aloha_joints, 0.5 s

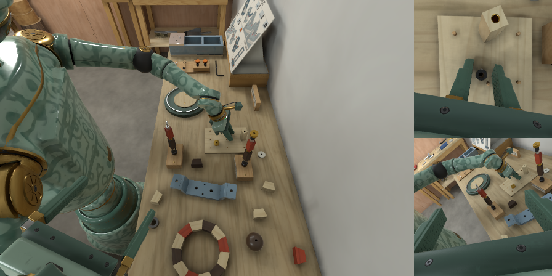R joints -2 50 73 136 -85 111 -31, 261 -328 391, 54 77 -33, 73 -63 -28, 110. L joints 80 5 -93 59 -133 63 14, 629 -25 30, 40 -24 -88, -51 -86 0, 27. Torso joints 339. Base. Camera 367 -473 705, 19 56 -81, 95 -32 0
[1.403, 0.089, -1.615, 1.032, -2.326, 1.095, 0.239, 0.25, -0.032, 0.878, 1.280, 2.381, -1.485, 1.941, -0.539, 1.00, 0.339, 0.000, 0.000, 0.000]

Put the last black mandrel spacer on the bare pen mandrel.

[1.403, 0.090, -1.615, 1.032, -2.327, 1.095, 0.240, 0.22, -0.032, 0.877, 1.280, 2.381, -1.485, 1.941, -0.539, 1.00, 0.339, 0.000, 0.000, 0.000]
